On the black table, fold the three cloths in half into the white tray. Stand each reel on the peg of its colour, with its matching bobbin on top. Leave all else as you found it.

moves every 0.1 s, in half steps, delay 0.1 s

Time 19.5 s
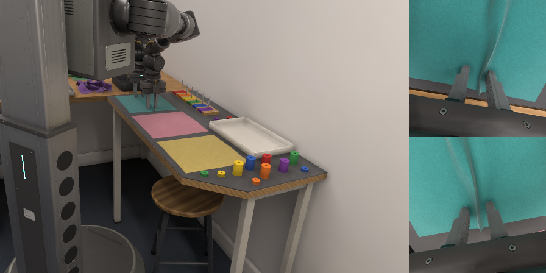C523 R449639643500600501588500548027e483539602 L428639683500600500412500453026e384540650

R502506501498500499495 L502508501500500500495
hold
hold
hold
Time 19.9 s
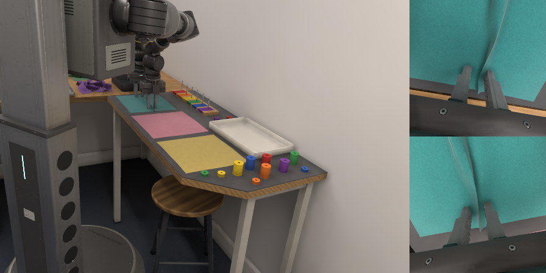C523 R449639643500600500588500548022e482539602 L428639683500600500412500452022e385540650

R503506500499500502494 L500508500500500500494
hold
R502506501500500500500
hold
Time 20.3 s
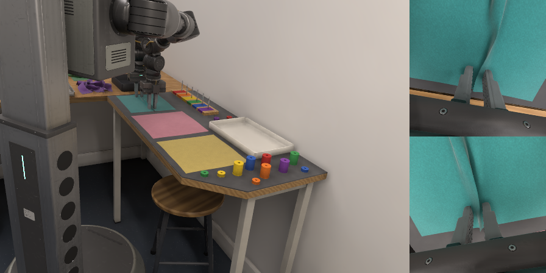C523 R449639643500600500588500548016e482539602 L428639683500600500412500452017e385540650

R501506498500500500495 L499508502500500500494
hold
hold
hold
R502506501500500500494 L502508501500500500494
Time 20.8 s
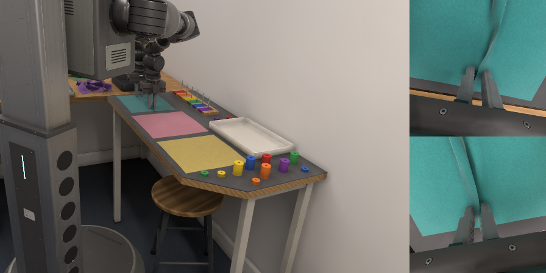C523 R449639643500600500588500548012e483539602 L428639683500600500412500453013e384540650

R502506501500500500494 L502508501500500500494
hold
hold
hold
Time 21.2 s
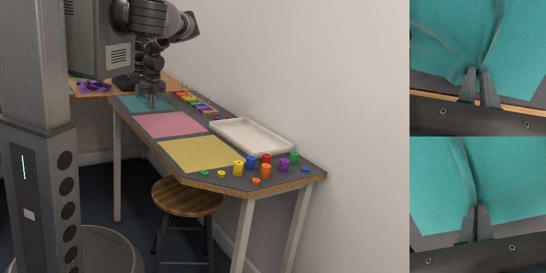C523 R449639643500600501588500548003e483539602 L428639683500600500412500452008e385540650

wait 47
L502506501
R503502500 L502504501
R503496500 L500498503
R500490500498500499495e500488500 L500490503
R500482500e497482503 L500482500
R500476500e500478503 L498478499500500500495
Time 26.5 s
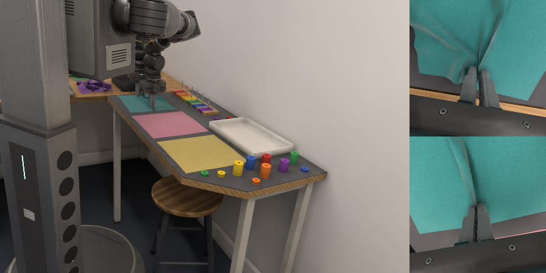C523 R450639643500600500588500548002e483538602 L428638684500600500412500453004e384539651

R500474500 L500472500
R500472497 L501472498
R500468500 L501468498
R500464500 L500464500
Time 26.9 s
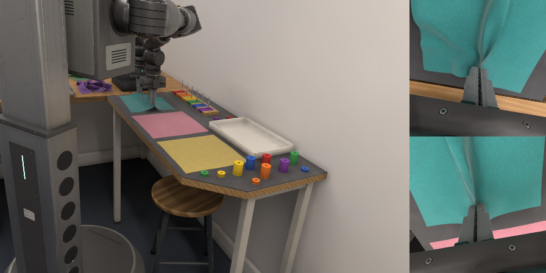C523 R450633643500600500588500548002e484533603 L428633684500600500412500453002e383535652

R500460500 L499460502
R500460500 L498462499
R498470499 L500468500
R500480500 L500480500
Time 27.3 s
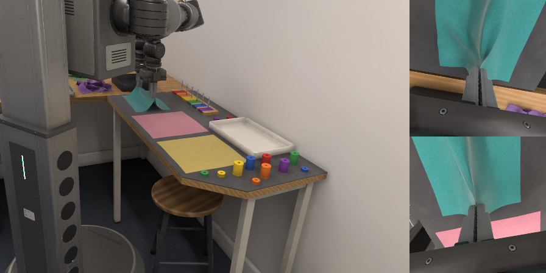C523 R450625643500600500588500548002e486528602 L428625684500600501412500453002e380530653

R500492500 L500490500
hold
hold
R500492500 L500494500
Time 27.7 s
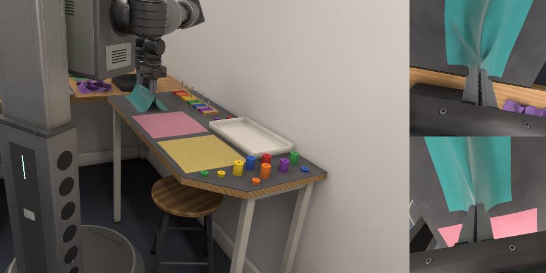C523 R450622643500600500588500548002e486526602 L428622684500600500412500453002e380528654

R498484499 L500484500
R501472498 L500470500
R501460498 L498460499e493466505
R500454500 L498454499
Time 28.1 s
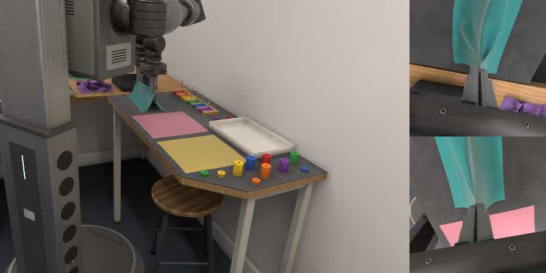C523 R450618643500600500588500548002e487524602 L428618684500600500412500453002e379525654

R500452500 L500452497
R501452498e503464497 L500452500
R500450500e504460495 L500450500
R498452499e501464496 L501452498
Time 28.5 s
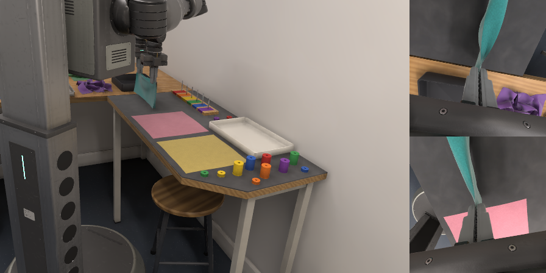C523 R450607643500600500588500548002e488517602 L428607684500600500412500453002e378518654

R498458499e499462494 L500456500
R500468500e497462495 L500468500
R500480500e495472496 L498480499
R500490500499500502500 L500492500
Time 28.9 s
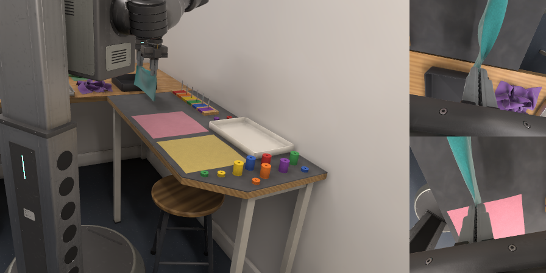C523 R450599643500600500588500548002e488508601 L428599683500600500412500453002e377512654

hold
R500500500
hold
hold
